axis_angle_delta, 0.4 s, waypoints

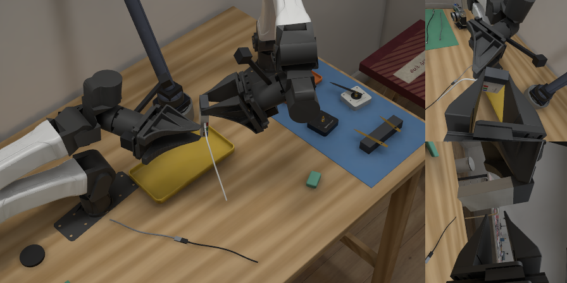R 225 -131 209, 95 28 -10, 7 8 99, 27. L 221 -87 250, -60 -70 -39, -77 64 2, 35. Camera 854 -662 1071, -50 46 -74, 73 68 -7

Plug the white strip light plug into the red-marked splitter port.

right position: -1.5 -2.4 0.2; rotation: -0.97 0.11 0.20 14.2; gripper: 3.9
left position: -2.3 0.3 -2.6; rotation: -0.21 -0.85 -0.49 17.4; gripper: 3.1
